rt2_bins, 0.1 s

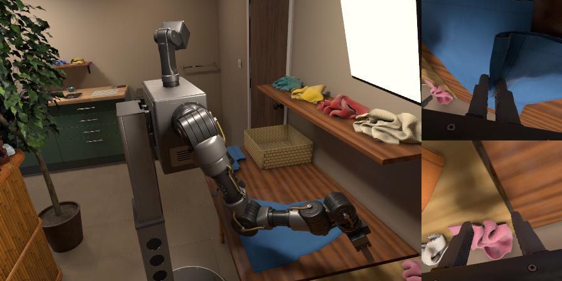R 536 -517 97, 47 -17 -86, 34 94 0, 52. L 297 -139 90, 45 -45 -77, 41 87 -27, 10. Base. Camera -125 -1019 822, 27 88 -40, 95 -32 -6

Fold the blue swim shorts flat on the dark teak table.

0 128 128 128 128 128 128 133 130 131 128 128 128 131 252 128 128 125
